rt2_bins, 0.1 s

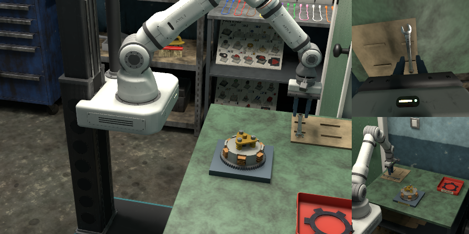R 639 99 68, 0 0 -100, -100 1 0, 30. Base. Camera 555 -1464 890, -20 85 -49, 97 24 1

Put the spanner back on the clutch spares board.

0 120 127 145 128 128 128 186 128 128 128
